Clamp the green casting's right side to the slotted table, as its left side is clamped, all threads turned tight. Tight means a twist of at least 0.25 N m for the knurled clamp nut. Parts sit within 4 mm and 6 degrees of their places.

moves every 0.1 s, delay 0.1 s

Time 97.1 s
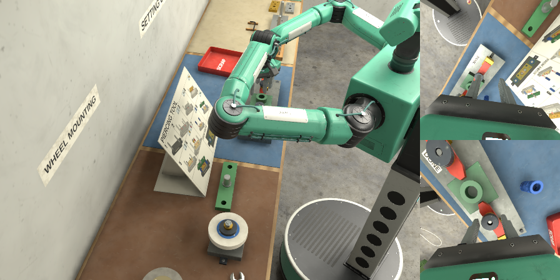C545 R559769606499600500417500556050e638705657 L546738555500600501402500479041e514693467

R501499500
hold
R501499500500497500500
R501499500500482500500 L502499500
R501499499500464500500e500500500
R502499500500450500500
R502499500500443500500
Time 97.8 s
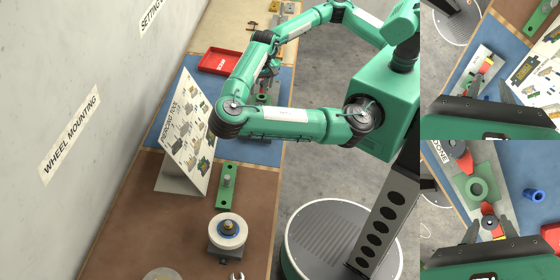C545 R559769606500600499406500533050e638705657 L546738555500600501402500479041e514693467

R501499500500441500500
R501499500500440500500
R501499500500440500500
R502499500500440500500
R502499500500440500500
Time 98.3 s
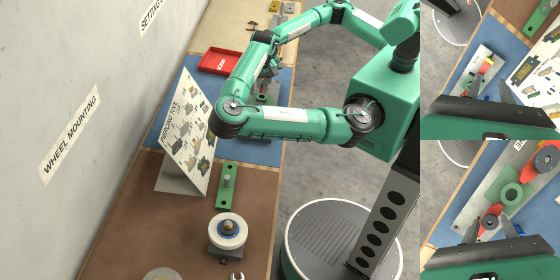C545 R559769606500600499420500440050e638707657 L546738555500600501402500479041e514692467

R502499500500440500500
R501500500500440500500
R501500500500440500500
R501499500500441500500
R501499500500440500500
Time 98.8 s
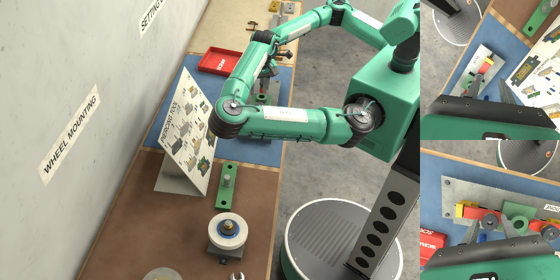C545 R559769606500600500518500402050e638709657 L546738555500600501402500479041e514692467

R502499500499440500500e500500500
R502499500499440500500
R501499500500440500500
R501499500500440500500
R501499500500440500500
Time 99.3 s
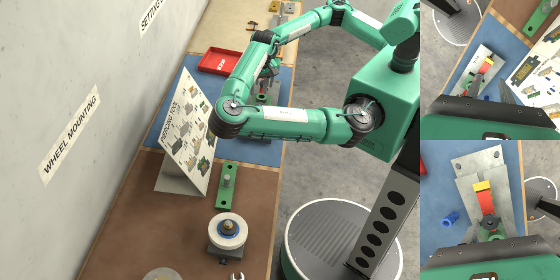C545 R559769606500600500599500483050e638710657 L546738555500600501402500479041e514693467

R502499500500440500500
R502499500500440500500
R502499500500441500500
R501500500500441500500
R501500500500442500500
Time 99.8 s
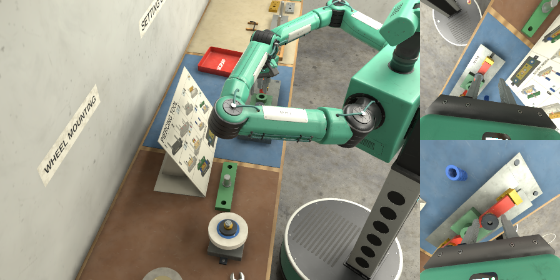C545 R559769606499600499559501581050e638711657 L546738555500600501402500479041e514693467

R501499500500448500500
R502499500500459500460
R502499500500476500460
R501499500500492500462
R501499500
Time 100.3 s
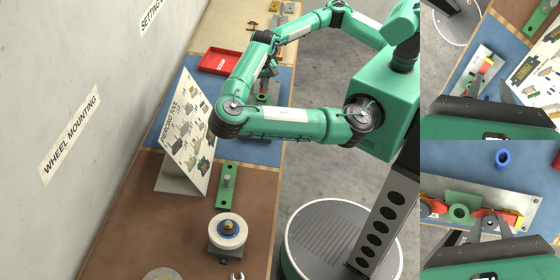C545 R559769606500600499482501598037e638712657 L546738555500600501402500479041e514693467

hold
hold
R501499500500518500500
R501499500500538500500e499497499
R502499500500551501500
R502499500500556501500
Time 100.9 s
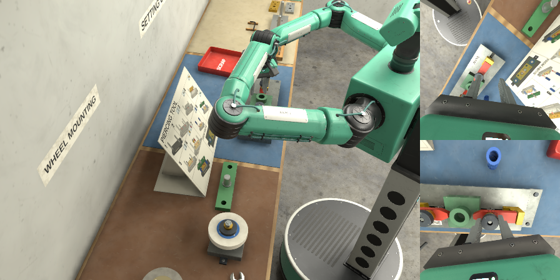C545 R559769606500600499499501600037e638711657 L546738555500600501402500479041e514693467

R501499500500559500500
R501499500500560500500
R501499500500560500500
R501499500500560501500
R502499500500560501500e500497500
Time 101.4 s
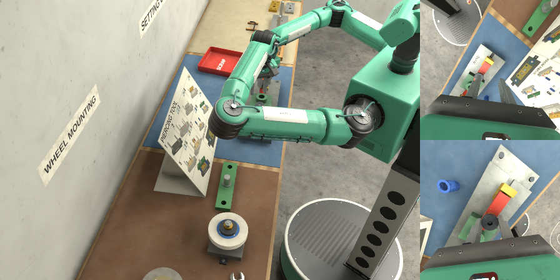C545 R559769606500600499586500550037e638711657 L546738555500600501402500479041e514693467

R501499500500560500500
R501499500500560500500
R501499500500560500500
R502499500500560501500
R502499500500561501500e499495499
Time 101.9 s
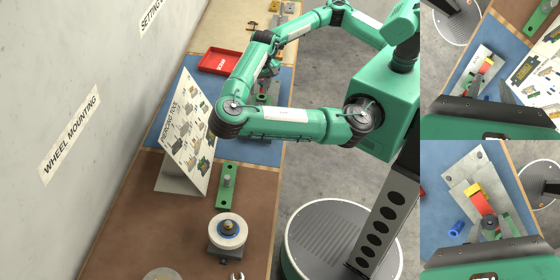C545 R559769606500600499584500445037e638710657 L546738555500600501402500479041e514693467

R501499500500561500500
R501499500500560500500
R501499500500559500500
R501499500500560500500
R501499500500560500500
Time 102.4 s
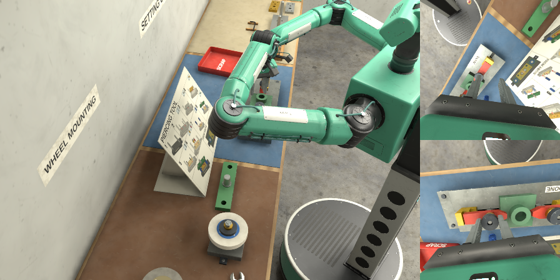C545 R559769606500600499477499403037e638708657 L546738555500600501402500479041e514693467

R502499500501560501500
R502499500501560501500
R501499500500560500500
R501499500500560500500e498494498
R501499500500559500500
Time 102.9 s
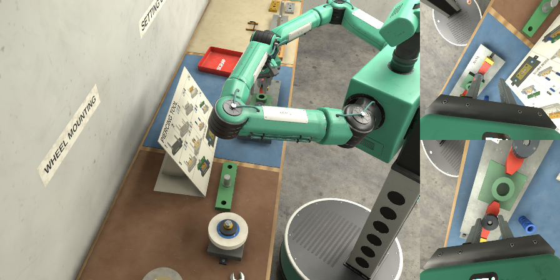C545 R559769606500600500403500478037e638707657 L546738555500600501402500479041e514693467

R501499500500551500500
R501499500500541500513
R501499500500524501500
R502499500500509501500
hold
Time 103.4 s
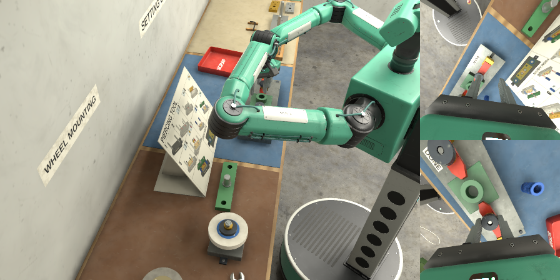C545 R559769606500600499416500554037e638705656 L546738555500600501402500479041e514693467

hold
R501499500
hold
hold
R502499500500481500500
R502499500500462500500
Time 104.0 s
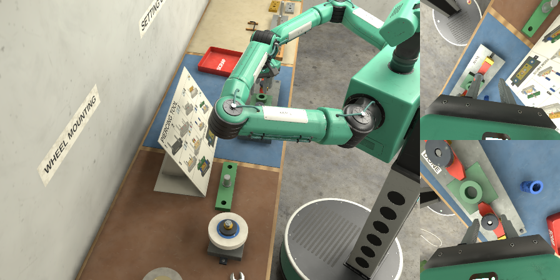C545 R559769606499600499418500557050e638705657 L546738555500600501402500479041e514693467

R501499500500450500500
R501499500500443500500
R501499500500440500500
R502499500501440500500
R502499500501440500500
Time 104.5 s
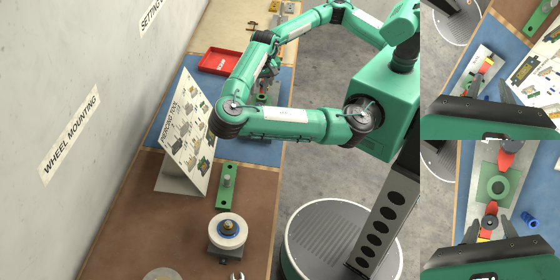C545 R559769606500600499405499470050e638707657 L546738555500600501402500479041e514693467

R501499500500440500500
R501499500500441500500
R502500500500441500500e500500500
R502500500500440500500
R501499500500439500500
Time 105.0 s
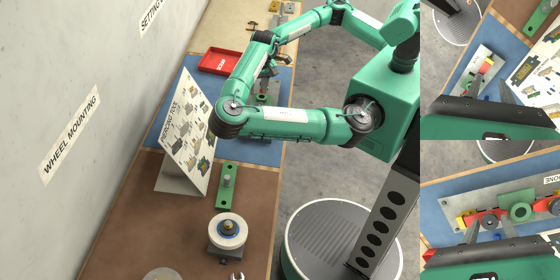C545 R559769606500600500473500404050e638708657 L546738555500600501402500479041e514693467

R501499500500440500500
R501499500500440500500
R502499500500440500500
R502499500500440500500
R501499500500440500500
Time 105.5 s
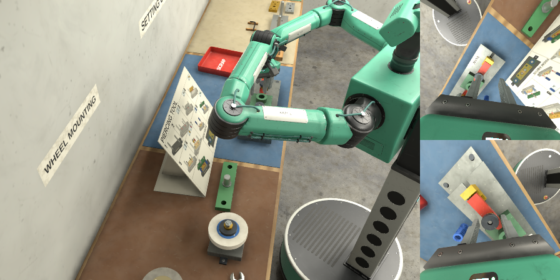C545 R559769606499600500582500442050e638710657 L546738555500600501402500479041e514693467

R501499500500440500500
R501499500500440500500
R502499500500440500500
R502499500500440499500
R502499500500440499500
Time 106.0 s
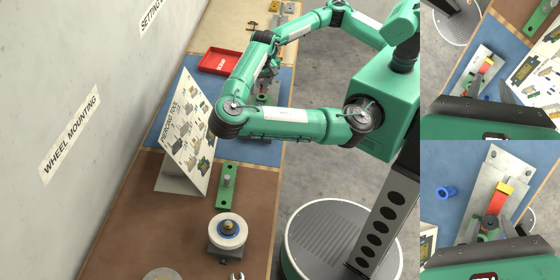C545 R559769606499600499588501548050e638711657 L546738555500600501402500479041e514693467

R501500500500441500500
R501500500500441500500e500500500
R501499500500449500500
R501498500500459500460
R502499500500476500460
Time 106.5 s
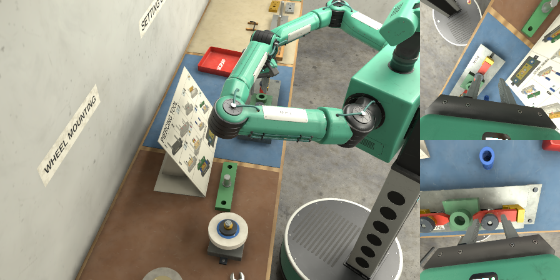C545 R559769606500600499501501600050e638711657 L546738555500600501402500479041e514692467

R502499500500492501460
R502499500500499501490
R501499500500501500490
R501499500500501500490
hold
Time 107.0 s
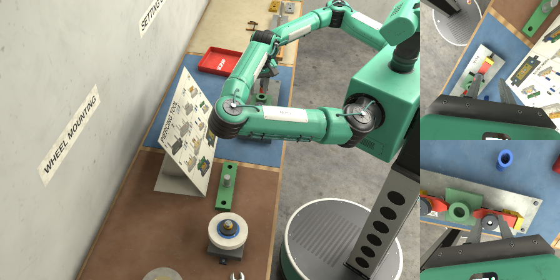C545 R559769606499600499480501598036e638712657 L546738555500600501402500479041e514692467

hold
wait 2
R502499500500518500500
R502499500500538500500
R502499500500550500500
R501499500500556500500
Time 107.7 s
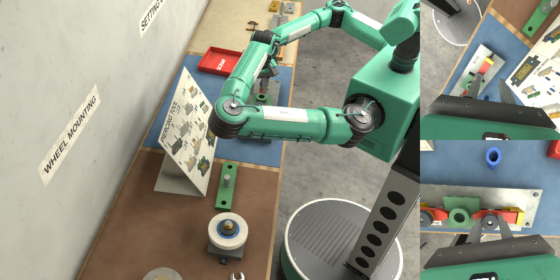C545 R559769606499600499508501600036e638712657 L546738555500600501402500479041e514692467

R501499500500559500500e499496499
R502499500500560500500
R502499499500560500500
R501499499500560500500
R501499500500560500500
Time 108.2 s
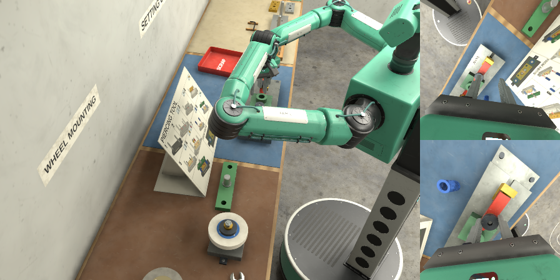C545 R559769606500600500586501551036e638710657 L546738555500600501402500479041e514693467

R502500500500560501500
R502500500500560501500
R501500500500560500500
R501500500500560500500e500497500
R501499500500560501500
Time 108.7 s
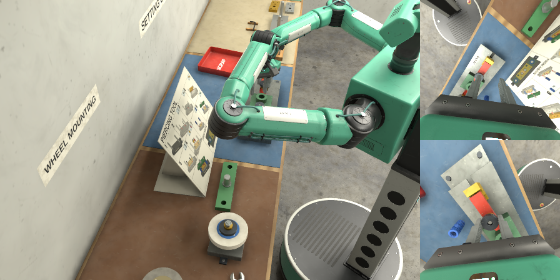C545 R559769606500600500584500445036e638710657 L546738555500600501402500479041e514693467

R501499500500561501500
R501499500500560500500
R501499500500560500500
R501499500500561500500e499497499
R502499500500560500500
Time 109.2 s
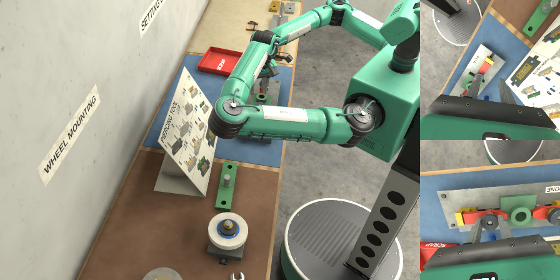C545 R559769606500600499488499401036e638709657 L546738555500600501402500479041e514692467

R502499500500559500500
R501499500500560500500
R501499500500561500500
R501499500500560501500e499496499
R501499500500559501500
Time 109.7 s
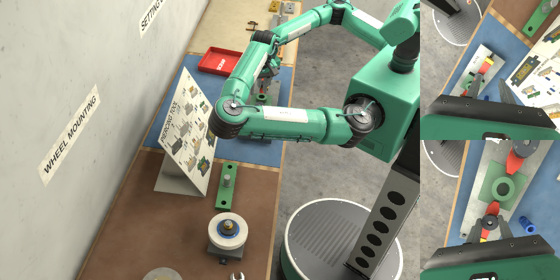C545 R559769606500600499403500477036e638708657 L546738555500600501402500479041e514693467

R501499500500551500500
R501499500500541500514
R501499500500524500500
hold
hold
